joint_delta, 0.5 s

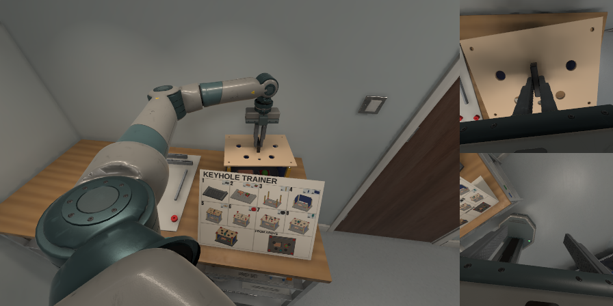R joints 130 48 -99 116 -57 97 -112, 467 -233 502, 0 0 -100, 0 -100 0, 128. L joints 80 58 -77 90 -95 94 78, 630 441 228, 0 0 -100, 73 -68 0, 14. Torso joints 839. Base. Head 47 41. Camera 113 64 723, 51 56 -66, 74 -68 0

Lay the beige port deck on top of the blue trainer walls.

R500500500501500500500500 L488503499504491483501487 B500500500
